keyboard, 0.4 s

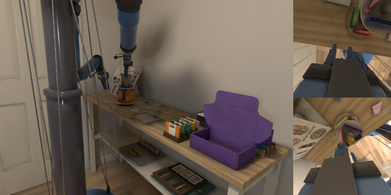R -158 187 1502, -7 100 -1, 11 0 -99, 3. L -304 280 1462, 24 95 18, 59 1 -81, 36. Base. Camera 1253, 0 23 97, 100 -2 0

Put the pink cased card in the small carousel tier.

R> z15
